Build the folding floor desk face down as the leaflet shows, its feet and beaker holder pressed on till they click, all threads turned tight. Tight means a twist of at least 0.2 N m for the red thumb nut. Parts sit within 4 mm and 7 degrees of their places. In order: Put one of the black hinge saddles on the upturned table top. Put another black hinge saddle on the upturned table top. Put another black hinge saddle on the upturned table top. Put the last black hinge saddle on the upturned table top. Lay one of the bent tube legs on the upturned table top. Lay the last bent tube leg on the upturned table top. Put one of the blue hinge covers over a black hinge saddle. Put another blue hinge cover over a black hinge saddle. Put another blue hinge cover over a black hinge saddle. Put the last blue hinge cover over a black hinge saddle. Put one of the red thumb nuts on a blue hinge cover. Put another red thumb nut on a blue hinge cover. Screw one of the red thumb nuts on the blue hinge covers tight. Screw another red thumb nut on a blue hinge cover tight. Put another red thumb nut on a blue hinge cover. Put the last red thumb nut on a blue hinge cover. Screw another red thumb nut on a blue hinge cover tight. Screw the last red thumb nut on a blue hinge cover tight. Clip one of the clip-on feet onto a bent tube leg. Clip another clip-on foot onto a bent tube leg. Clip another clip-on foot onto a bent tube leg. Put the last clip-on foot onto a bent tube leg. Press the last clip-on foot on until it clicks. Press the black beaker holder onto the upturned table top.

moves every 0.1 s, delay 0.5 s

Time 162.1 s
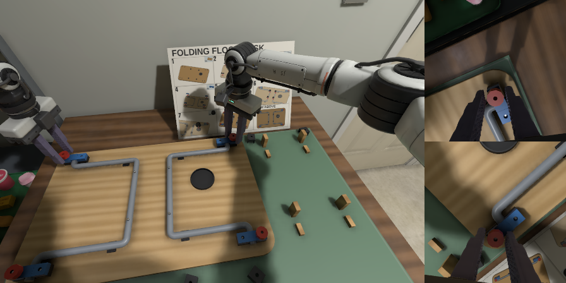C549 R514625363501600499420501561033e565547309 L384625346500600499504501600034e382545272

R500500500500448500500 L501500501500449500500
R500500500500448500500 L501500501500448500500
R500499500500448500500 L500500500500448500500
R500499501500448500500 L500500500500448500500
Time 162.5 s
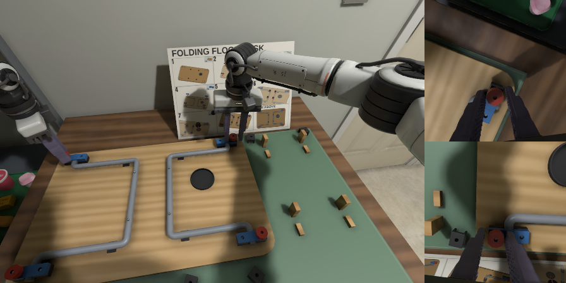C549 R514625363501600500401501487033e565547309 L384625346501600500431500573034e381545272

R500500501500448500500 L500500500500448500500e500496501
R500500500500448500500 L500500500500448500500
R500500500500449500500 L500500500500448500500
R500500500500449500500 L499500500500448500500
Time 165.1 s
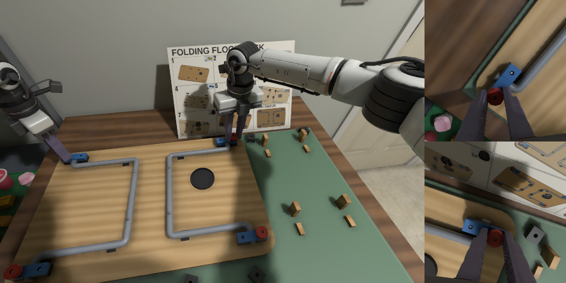C549 R514625363499600500598501522026e566547309 L384625346499600500574501433026e381543272

R500500500500552500500 L500500501500552500500
R500500500500552500500 L500500501500552500500
R500500500500552500500 L500500501500552500500
R500500500500552500500 L500500501500552500500
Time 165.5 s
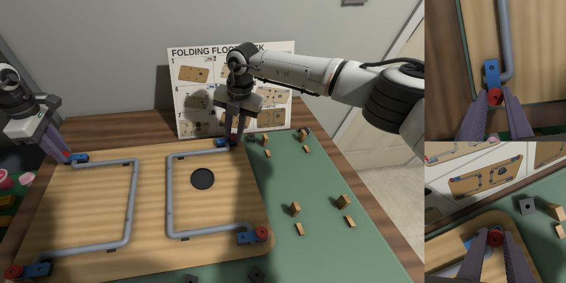C549 R514625363499600501584501446026e566547309 L384625346500600501505501400026e381543272

R500500500500552500500 L500500501500552500500
R501500500500552500500 L500500501500552500500
R501500500500552500500 L500500501500552500500
R501500500500552500500 L500500500500552500500
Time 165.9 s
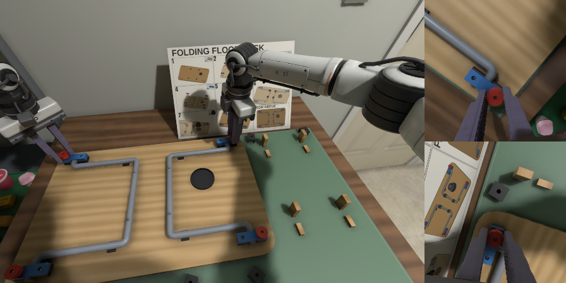C549 R514625363500600501521501402026e566547309 L384625346500600501432501426026e381543271

R501500500500552500500 L500500500500552500500
R501500500500552500500e500496500 L500500500501552500500
R501500500500552500500 L500500500501552500500
R501500500500552500500 L500500500500552500500
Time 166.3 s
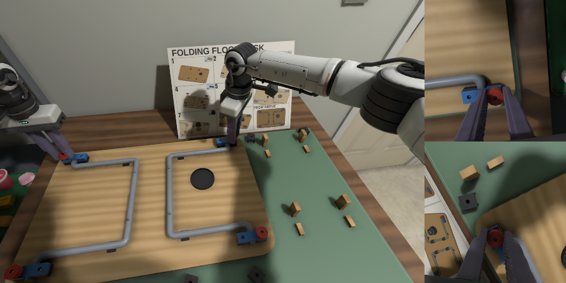C549 R514625363501600501445501416026e566547309 L385625346501600500400501496026e381544271

R501500500500552500500 L500500500500552501500
R501500500500552500500 L500500500500552501500e501497501
R501500500500552500500 L500500500500552500500
R501500500500552500500 L500500500500552500500
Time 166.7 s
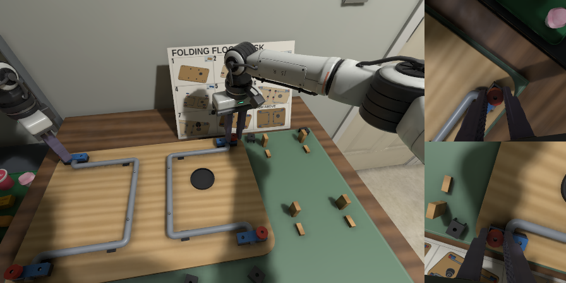C549 R514625363501600500402501480026e565546309 L385625346501600500427501568026e381545272

R500500500500552500500 L500500500500552500500
R500500500500552500500 L500500500500552500500
R501500500500552500500 L500500500500552500500
R501500500500552500500 L500500500500552500500
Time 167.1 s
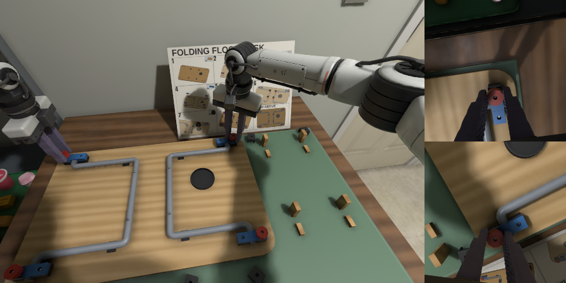C549 R514625363501600499417501556026e565546309 L385625346501600499497501600026e381545272

R500500500500549500510 L500500500500549500510
R500500500500537500507 L499500500500537500507
R500500500500522500500 L500500500500522500500
R500500500500510500500 L500500500500510500500
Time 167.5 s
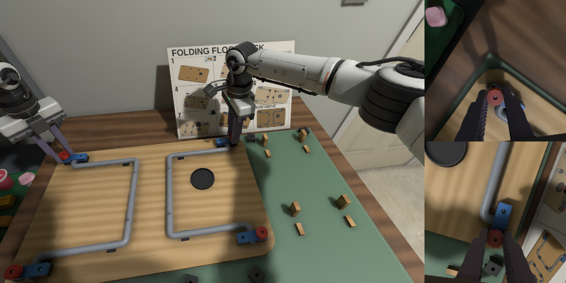C549 R514625363500600499481501598026e565547309 L385625346500600499569501572026e382545272

R501500500500499500500 L500500500500499500500
R500500500500478500500 L500500500500478500500
R500500500500458500500 L500500500500458500500
R500500500500450500500 L500500500500450500500
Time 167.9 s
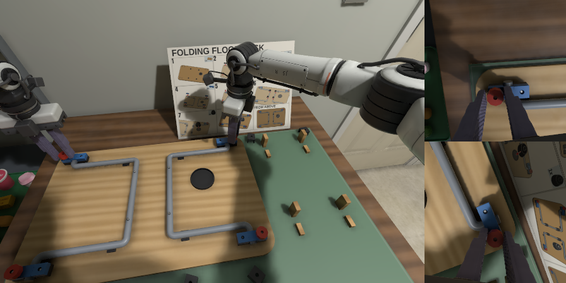C549 R514625363499600499543501590026e565547309 L384625346500600499599501517036e382545272

R500500500500449500500 L500500500500449500500e500497500
R500500500500448500500 L500500500500448500500
R500500500501448500500 L500500500500448500500
R500500500501448500500 L500500500500448500500
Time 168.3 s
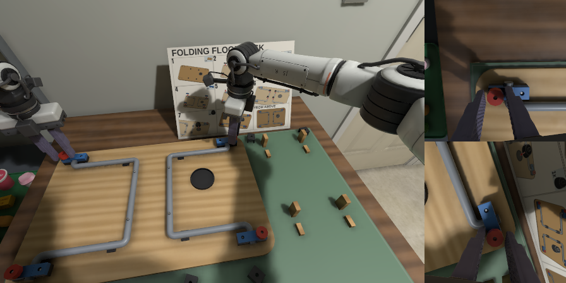C549 R514625363499600499526501597033e566547309 L384625346500600499594501534033e382545272

R500500500500448500500 L500500500500448500500
R500500500500448500500 L500500500500448500500
R500500500500448500500 L500500500500448500500
R500500500500448500500 L500500500501448500500
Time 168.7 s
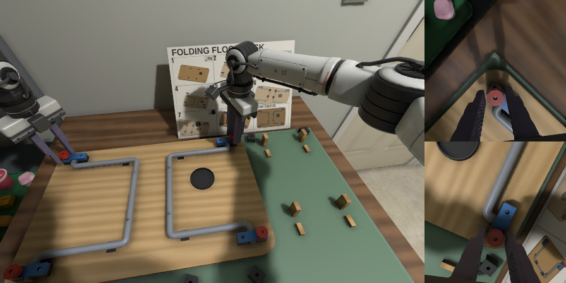C549 R514625363500600499450501587033e565547309 L384625346500600499542501591033e382544272

R500500500500448500500 L500500500501448500500
R500500500500448500500 L500500501500448500500
R500500500500448500500 L501500501500448500500e501497502
R500500500500448500500 L501501500500449500500
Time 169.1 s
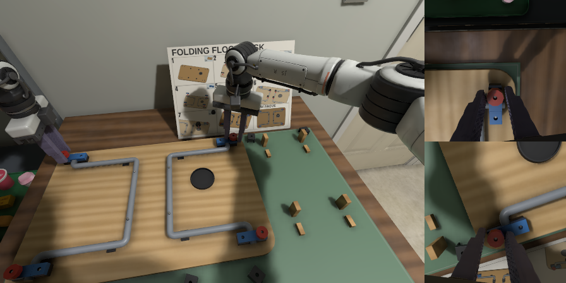C549 R514625363501600500403501526033e565547309 L384625346501600499465501594033e382544272

R500500500500449500500 L500500500500449500500
R500500500500449500500 L499500500500448500500
R500500501500448500500 L500500500500448500500
R500500501500448500500 L500500500500448500500
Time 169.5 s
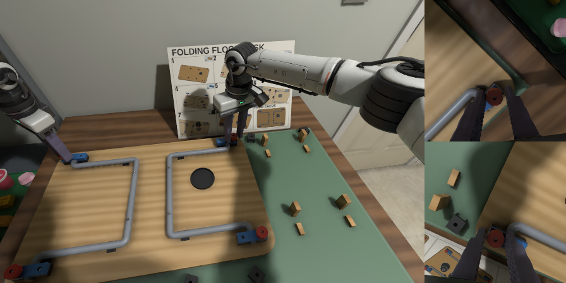C549 R514625363501600500414501449033e565547309 L384625346501600500409501541033e381545272

R499500500500448500500 L500500500500448500500
R499500500499448500500 L500500500500448500500
R500500500499448500500 L500500500500448500500
R500500500500448500500 L499500500500448500500e501496502
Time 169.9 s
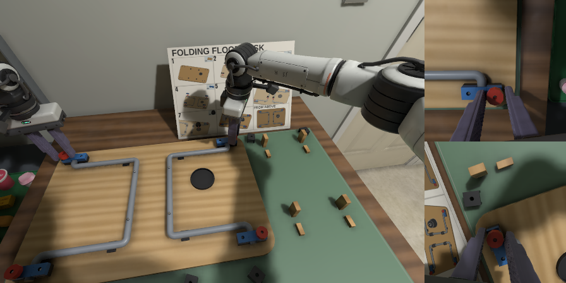C549 R514625363501600501475501403033e566547309 L384625346500600500407500464033e381544272

R500500500500448500500 L500500500500448500500
R500500500500448500500 L500499500500448500500
R500500499500449500500 L500500500500448500500
R500500500500449500500 L500500500500448500500
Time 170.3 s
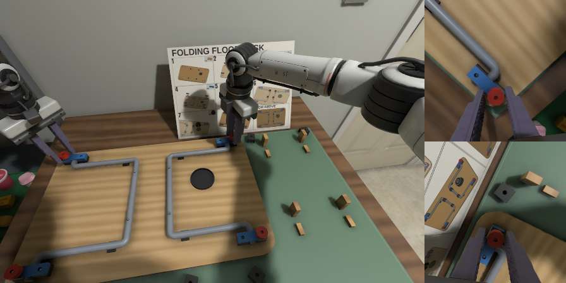C549 R514625363500600501552501414033e566547309 L385625346500600501460501408033e381544272

R500500500500451500487 L500500500500451500487
R500500500500463500500 L500500500500464500500
R500500500500478500500 L500500500500478500500
R500500500500490500500 L500500499500490500500
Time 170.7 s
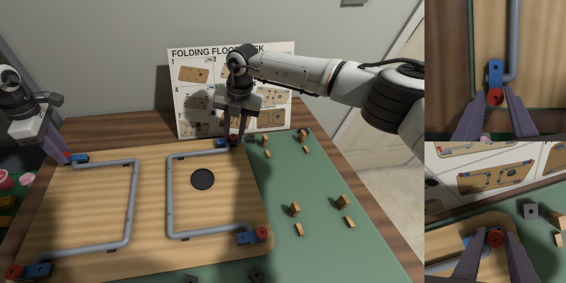C549 R514626363499600500597501477033e566547309 L384626346500600500537500407033e381544272

hold
hold
L499500500500500500492
R500500500500500500492
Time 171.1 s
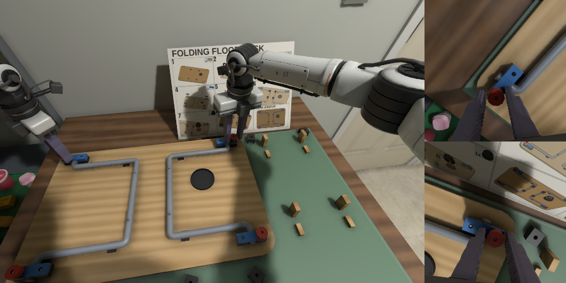C549 R514626363499600500592501538033e566547309 L385626346500600500584500446026e381544272

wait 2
R500500500500522500500 L499500500500522500500
R500500500500544500500 L499500500500544500500
R500500500500551500500 L499500500500552501500
R500500500500551500500 L499500500500552501500
R500500500500552500500 L499500500500552500500
R500500500500552500500 L499500501500552500500
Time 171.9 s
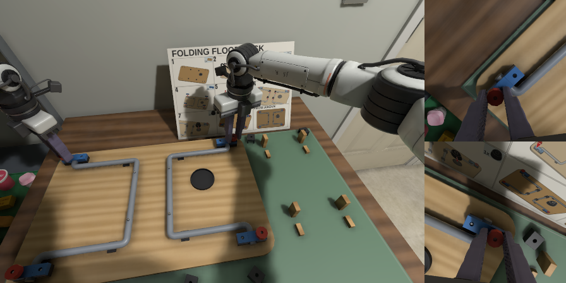C549 R514626363499600500590501543026e566547309 L384626346500600500587500451026e381544272

R500500500500552500500 L499500501500552500500
R500500500500552500500 L499500501500552500500
R500500500500552500500 L499500501501552500500
R500500500500552500500e497497502 L499500501501552500500
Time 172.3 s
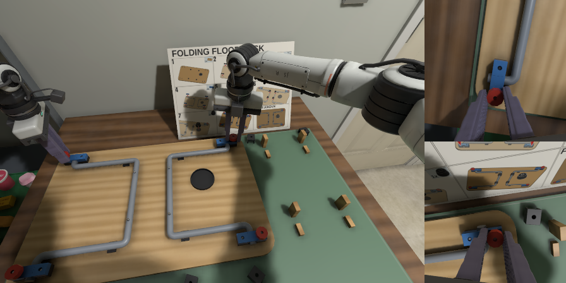C549 R514626363499600501596501473026e566547309 L385626346500600500534500406026e381544272

R500500500500552500500 L500500501501552500500e499498500
R501500500500552500500 L500500501501552500500
R501500500500552500500 L500500501501552500500
R500500500500552500500 L500500501501552500500
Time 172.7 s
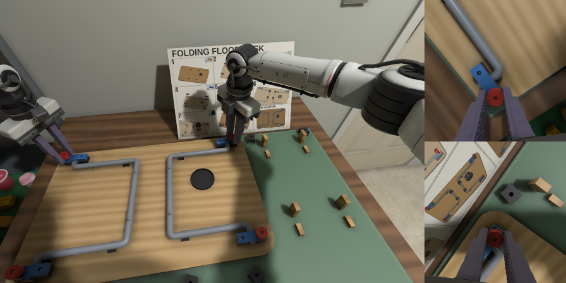C549 R514626363500600501549501413026e566548309 L385626346500600500457500410026e381545272

R500500500500552500500 L500500501500552500500
R500500500500552500500 L500500501500552500500
R500500500500552500500 L500500501500552500500
R500500500500552500500 L500500501500552500500
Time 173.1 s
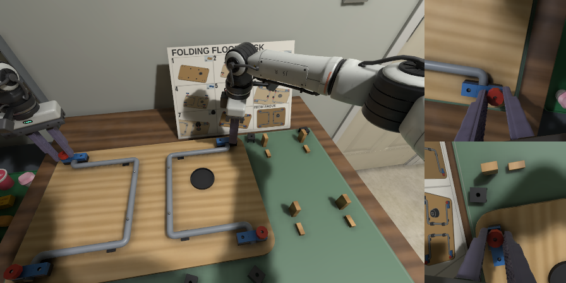C549 R514625363500600501472501404026e566546309 L385625346500600500405500467026e381544272

R501500500500552500500 L500500501500552500500
R501500500500552500500 L500500500500552500500
R501500500500552500500 L500500500500552500500
R500500500500552500500 L500500500500552500500
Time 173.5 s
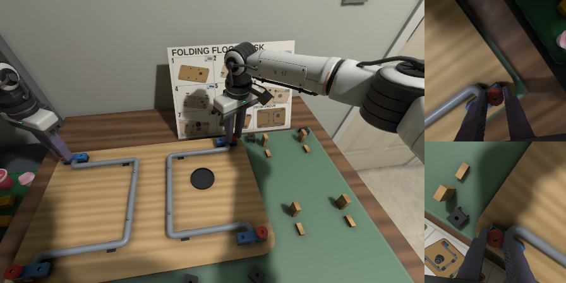C549 R514625363501600500412501452026e565547309 L385625346500600500410500544026e381544272

R501500500500552500500 L500500500500552500500e501497502
R501500500500552500500 L500500500500552500500
R501500500500552500500 L500500500500552500500
R500500500500552500500 L500500500500552500500
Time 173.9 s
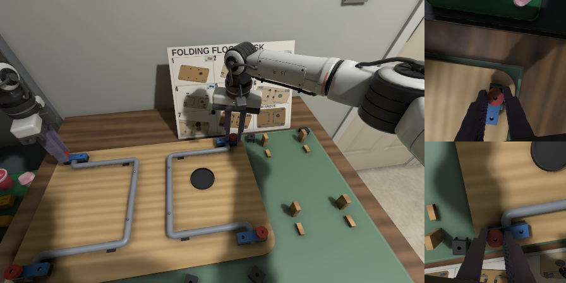C549 R514625363501600499404501529026e565547309 L385625346500600500468500595026e381545272

R500500500500552500500 L500500500499552500500
R500500500500549500510 L500500500499550500510
R500500500500537500507 L500500500500537500507
R500500500500522500500 L500500500500522500500
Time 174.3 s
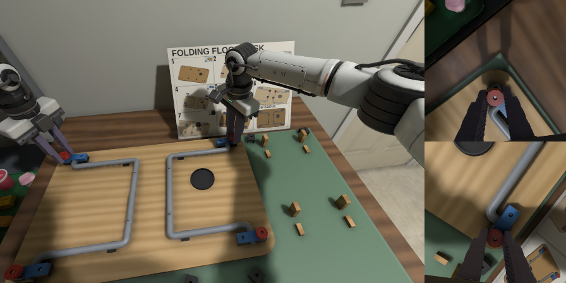C549 R514626363500600499453501588026e565548309 L384626346500600500545500589026e381545272

R500500500500510500500 L500500500500510500500
R500500500500499500500 L500500500500499500500
R500500500500478500500 L500500500500478500500
R500500500500458500500 L500500500500458500500
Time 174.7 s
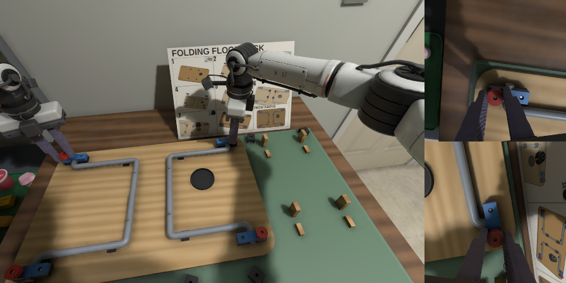C549 R514626363499600499528501596026e565548309 L384626346500600499595500532026e382545272

R500500500500450500500 L500500500500450500500
R500500500500449500500 L500500500500448500500
R500500500500448500500 L500500500500448500500
R500500500500448500500 L500500500500448500500
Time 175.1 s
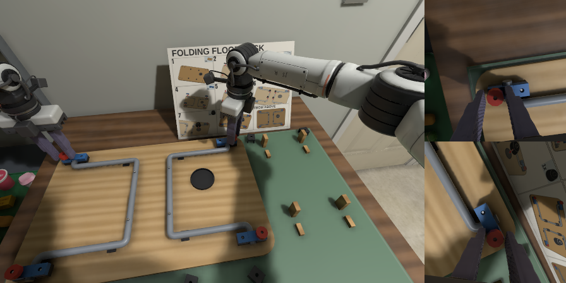C549 R514626363499600499546501589033e565548309 L384626346500600500599500514033e382545272

R500500500500448500500 L500500500500448500500e500496501
R500500500500448500500 L500500500500448500500
R500500500500448500500 L500499500500448500500
R500500500500448501500 L500500500500448500500
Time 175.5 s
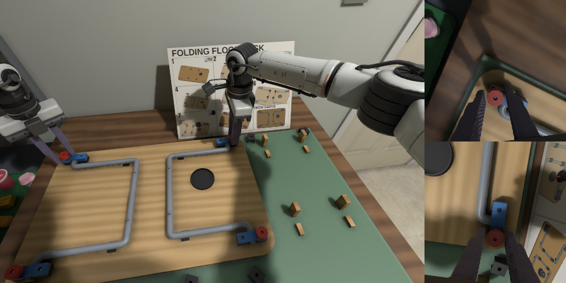C549 R514626363500600499478501598033e565548309 L384626346500600499567500575033e382546272

R500500500500448501500e502496500 L500500500500448500500
R500500500500448500500 L501500500501449500500
R500499500500448500500 L500500500501449500500
R500500500500448500500 L499501500500448500500
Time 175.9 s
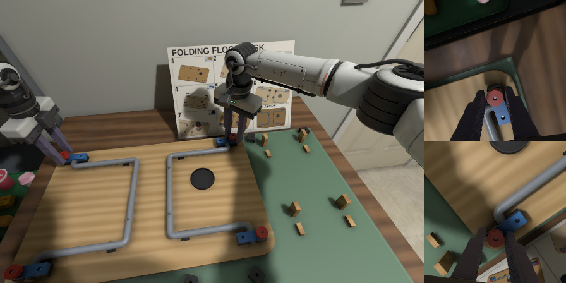C549 R514625363501600499415501553033e564548309 L384625346500600499494501600033e382544272

R500500501500448500500 L500500500500448500500
R500500501500448500500 L501500500500448500500
R499500500500449501500 L500500500500448500500
R500500500500449501500 L500500500500448500500
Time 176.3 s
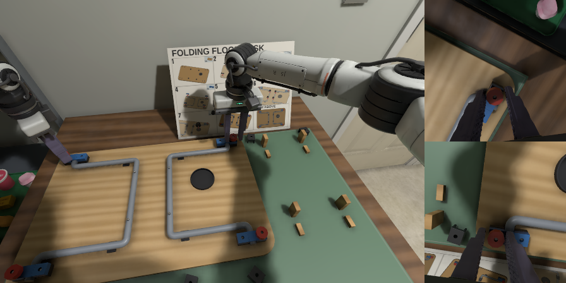C549 R514626363501600500403501477033e565547309 L385625346501600500425500566033e381544272

R500500500500448500500 L500500500500448500500
R500500500500448500500 L499500500500448500500
R500500500500448500500 L499500500500448500500
R500500500500448500500 L500500500500448500500
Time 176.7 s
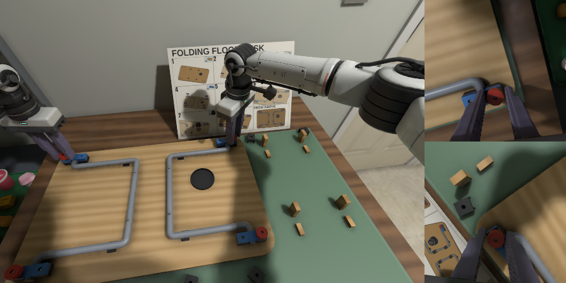C549 R514626363501600501448501414033e565547309 L385626346500600501400500493033e381544271

R500500500500448500500 L501500500500448500500e501496502
R500500500500448500500 L500500500500449500500
R500500500500448500500 L500500500500449500500
R500500500500449499500 L500500500500448500500
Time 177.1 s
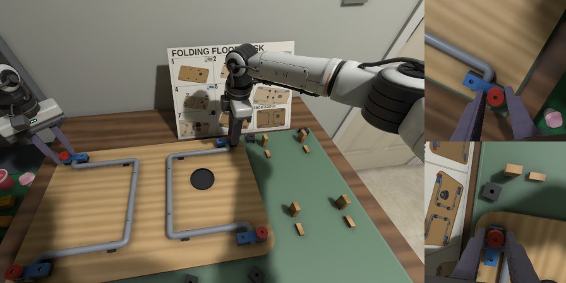C549 R514626363500600501524501403033e566547309 L384626346500600501435500424033e381545271

R500500500500449499500 L500500500500448500500
R500500500500450500487 L500500500500450500487
R500500500500463500500 L500500500500463500500
R500500500500478500500 L500500500500478500500
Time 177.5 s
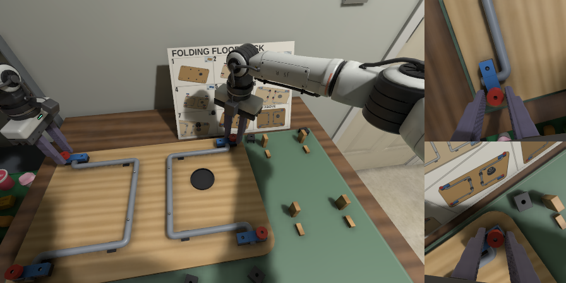C549 R514626363499600501586501449033e566547309 L384626346500600500508500400033e381544272

R500500500500490500500 L499500500500490500500
hold
L499500500500500500493
L499500500500500500504
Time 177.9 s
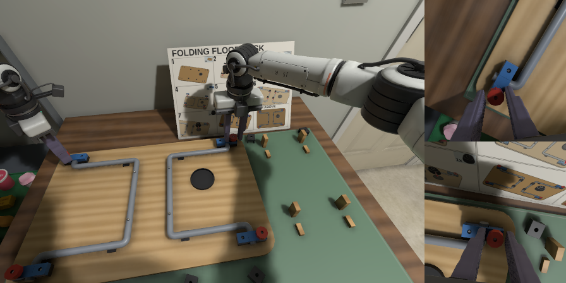C549 R514626363499600500597501524033e566547309 L384626346499600500576500435033e381544272

R500500500500500500492
hold
hold
hold
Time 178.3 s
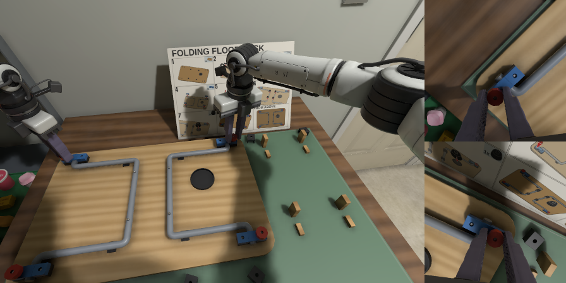C549 R514626363499600500590501543026e566547309 L384626346499600500588500452025e381544272

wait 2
R500500500500522500500 L499500500500522500500
R500500500500544500500 L499500500500544500500
R500500500500551500500 L499500500500552500500
R500500500500551500500 L499500500500552500500
R500500500500551500500 L499500501500552500500
R500500500500552500500 L499500501500552500500
R500500500500552500500 L499500501500552500500
R500500500500552500500 L499500501500552500500
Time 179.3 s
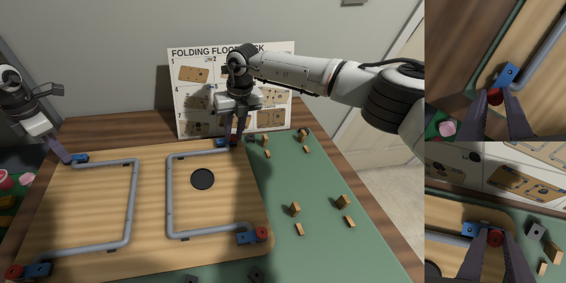C549 R514626363499600500599501512026e566547309 L384626346499600500568501426025e381544272

R500500500500552500500 L500500501500552500500
R500500500500551500500e499497501 L500500501500552500500e501498500
R500500500500551500500 L500500501500552500500
R500500500500552500500 L500500501500552500500
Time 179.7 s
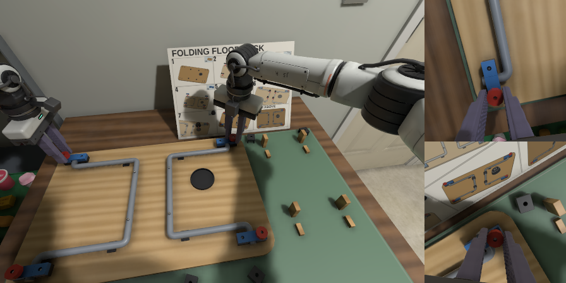C549 R514626363499600501579501438026e566547309 L384626346500600501496501400025e381544272

R500500500500552500500 L500500501500553500500
R500500500500552500500 L500500501500553500500
R500500500500552500500 L500500501501552500500
R500500500500551500500 L500500501501552500500
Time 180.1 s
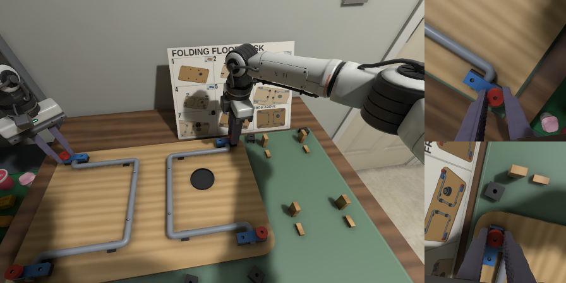C549 R514626363500600501512501401026e566547309 L385626346500600501426501432025e381544271

R501500500500551500500 L500500501500552500500
R501500500500552500500 L500500500500552500500
R501500500500552500500 L500500500500552500500
R500500500500552500500 L500500500500552500500
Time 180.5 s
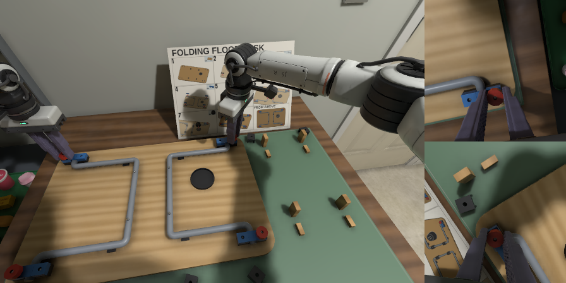C549 R514625363501600501438501421026e565547309 L385626346501600500400501505025e381545272

R501500500500552500500 L500500500500551500500
R501500500500551500500 L500500500500551500500
R501500500500552500500 L500500500500552500500e501497502
R501500500500549500500 L500500500500549500500
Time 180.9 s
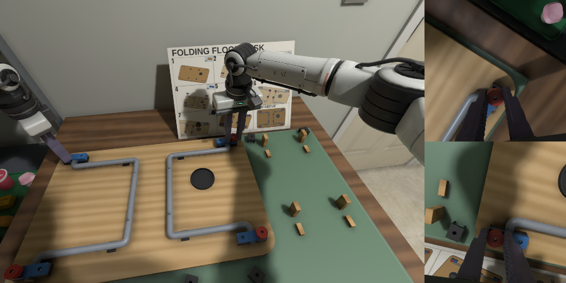C549 R514625363501600500401501488026e565547309 L385626346501600500433501574025e381545272

R500500499500530499500 L500500500500531500500
R500500499500512499504
L500500500500503500500
hold
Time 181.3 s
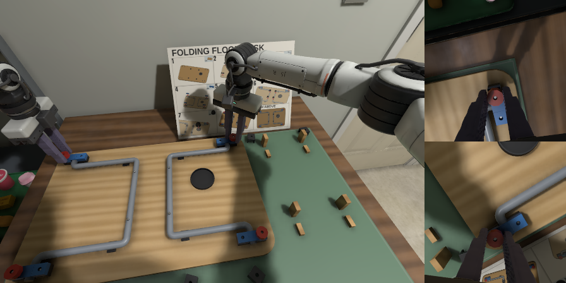C549 R514625363500600499421501561026e565548309 L385626346501600499504501600025e382546272

hold
hold
hold
hold
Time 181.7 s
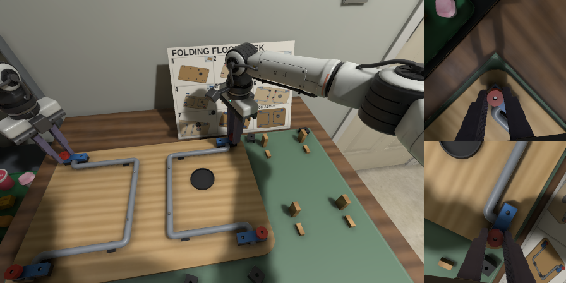C549 R514626363500600500456500590025e565548309 L384626346500600499548500588025e382545272

hold
hold
L500500499
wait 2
R500500500499510500500 L500500499500510500500
R500500500499519500500 L500500499500520500500
R500500500500521500500 L500500499499522500500
R500500500500519500500 L501500499499520500500
R500500500500512500500 L500500499500512500500
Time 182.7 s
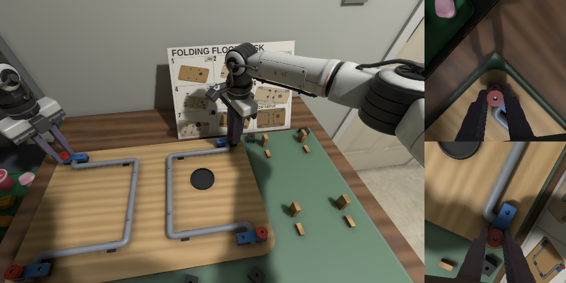C549 R514626363500600500457500590025e565548309 L384626346500600499549500587025e382545272

L500500499500505500500
hold
hold
R500500500500501500510 L499500500500501500510
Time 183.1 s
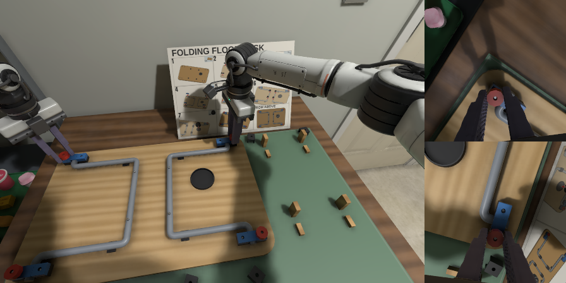C549 R514626363500600499476501597026e565548309 L384626346500600499566500575026e382545272

hold
hold
hold
hold
hold
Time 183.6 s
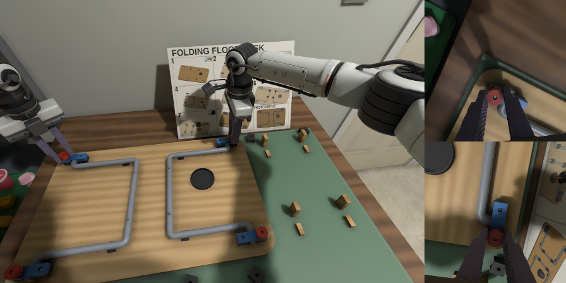C549 R514626363500600499486501599026e565548309 L385626345500600499573500568026e381545272

R500497500 L501493500
R500492500 L501481500
R501487500 L503469499
R501484500 L506459498
R506482501 L518462492
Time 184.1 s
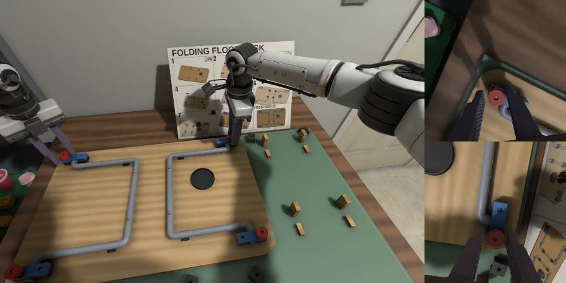C549 R514626363500600499487501599036e565548309 L384626345500600499574500568036e382545272

R513482503 L534476485500499500500
R519486505500499500500 L545491481
R524492505 L549499479
R527498506500499500500 L551503478e500497500
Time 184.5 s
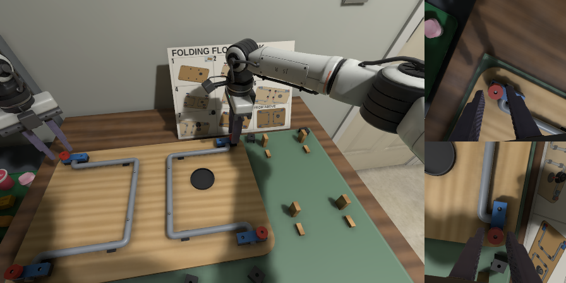C549 R514622363500600499487501599036e566546309 L385618345500600500574500568036e380542271

R528501507e515496497 L551504478499499500500
R528502507500499500500 L550504479
R528502507 L550504479500499499500
R528505506500499500500 L550505478
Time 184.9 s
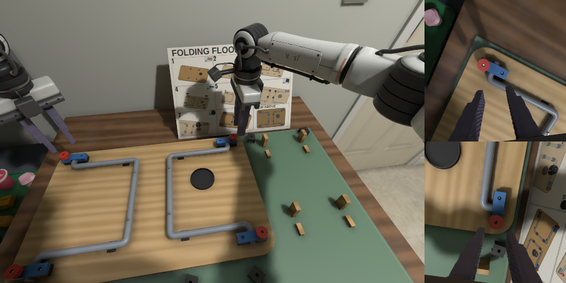C549 R519615364500600500486500599036e570543309 L398607340500600500573500568036e377537267

R528503506500498500500 L550503479
R528503506 L550503479
R528503506 L550503479499499499500
R527503506500499500500 L550503479
